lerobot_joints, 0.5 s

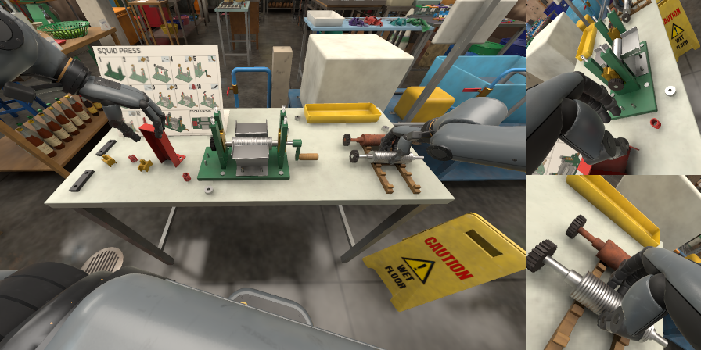R joints 109 82 -123 110 78 -31 44, 632 -277 842, -1 -1 -100, 97 24 -1, 33, tips 17 22 123, 26 71 125, 6 71 124, -15 71 121. L joints -40 86 63 121 122 -79 -29, 401 391 970, 0 0 -100, -64 77 0, 32, tips 16 -22 123, 26 -71 125, 6 -71 125, -15 -71 121. Torso joints 490. Base. Head 14 50. Camera 124 19 1240, 62 16 -77, 25 -97 0
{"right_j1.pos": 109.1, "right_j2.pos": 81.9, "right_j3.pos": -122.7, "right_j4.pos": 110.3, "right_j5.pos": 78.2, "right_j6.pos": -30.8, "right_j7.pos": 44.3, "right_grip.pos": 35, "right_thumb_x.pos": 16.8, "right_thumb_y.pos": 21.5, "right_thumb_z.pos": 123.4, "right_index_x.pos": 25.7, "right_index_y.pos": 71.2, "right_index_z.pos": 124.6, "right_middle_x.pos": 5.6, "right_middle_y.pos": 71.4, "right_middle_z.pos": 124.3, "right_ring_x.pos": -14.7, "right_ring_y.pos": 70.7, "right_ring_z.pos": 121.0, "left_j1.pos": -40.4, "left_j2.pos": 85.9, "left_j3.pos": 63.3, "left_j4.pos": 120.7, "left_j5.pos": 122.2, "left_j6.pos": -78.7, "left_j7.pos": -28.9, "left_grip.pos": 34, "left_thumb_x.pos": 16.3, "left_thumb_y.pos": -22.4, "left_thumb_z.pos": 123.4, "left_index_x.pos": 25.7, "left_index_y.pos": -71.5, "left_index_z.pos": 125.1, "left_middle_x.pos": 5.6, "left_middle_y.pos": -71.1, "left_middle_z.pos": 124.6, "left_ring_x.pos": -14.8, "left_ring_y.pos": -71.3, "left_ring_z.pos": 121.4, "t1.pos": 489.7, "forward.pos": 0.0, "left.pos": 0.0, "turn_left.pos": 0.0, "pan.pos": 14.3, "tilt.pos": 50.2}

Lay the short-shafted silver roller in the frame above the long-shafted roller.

{"right_j1.pos": 113.1, "right_j2.pos": 84.2, "right_j3.pos": -119.8, "right_j4.pos": 110.7, "right_j5.pos": 85.2, "right_j6.pos": -36.3, "right_j7.pos": 38.7, "right_grip.pos": 20, "right_thumb_x.pos": 21.9, "right_thumb_y.pos": 65.0, "right_thumb_z.pos": 104.2, "right_index_x.pos": 23.8, "right_index_y.pos": 44.5, "right_index_z.pos": 115.5, "right_middle_x.pos": 5.6, "right_middle_y.pos": 57.8, "right_middle_z.pos": 119.8, "right_ring_x.pos": -14.7, "right_ring_y.pos": 64.4, "right_ring_z.pos": 119.9, "left_j1.pos": -40.4, "left_j2.pos": 85.5, "left_j3.pos": 63.6, "left_j4.pos": 120.9, "left_j5.pos": 122.2, "left_j6.pos": -78.9, "left_j7.pos": -28.9, "left_grip.pos": 34, "left_thumb_x.pos": 16.3, "left_thumb_y.pos": -22.5, "left_thumb_z.pos": 123.4, "left_index_x.pos": 26.1, "left_index_y.pos": -72.1, "left_index_z.pos": 125.1, "left_middle_x.pos": 5.6, "left_middle_y.pos": -71.2, "left_middle_z.pos": 124.6, "left_ring_x.pos": -14.8, "left_ring_y.pos": -71.4, "left_ring_z.pos": 121.4, "t1.pos": 489.9, "forward.pos": 0.0, "left.pos": 0.0, "turn_left.pos": 0.0, "pan.pos": 14.3, "tilt.pos": 50.2}
